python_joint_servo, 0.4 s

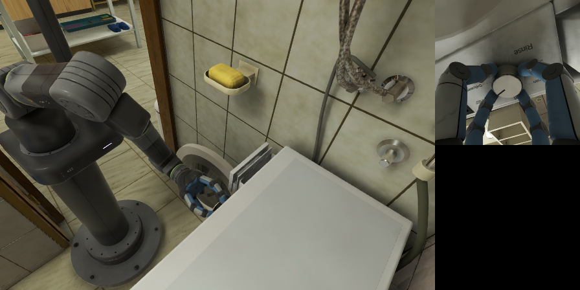R joints -6 65 24 118 23 -100 -40, 562 153 778, 99 -13 0, 5 34 94, 46, tips 0 -31 147, 31 0 147, 0 31 147, -32 0 147. Camera 734 -118 1362, -39 57 -72, 80 59 3
arm.servo_j([-0.105, 1.142, 0.422, 2.066, 0.394, -1.748, -0.692])
arm.gripper.move(0.046)
arm.move_thumb(0.000, -0.031, 0.147)
arm.move_index(0.031, 0.000, 0.147)
arm.move_middle(0.000, 0.031, 0.147)
arm.move_ring(-0.032, 0.000, 0.147)

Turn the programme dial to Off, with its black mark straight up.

arm.servo_j([-0.205, 1.106, 0.327, 2.063, 0.466, -1.710, -0.988])
arm.gripper.move(0.027)
arm.move_thumb(0.000, -0.003, 0.132)
arm.move_index(-0.009, 0.000, 0.123)
arm.move_middle(0.000, -0.010, 0.123)
arm.move_ring(0.007, 0.000, 0.124)
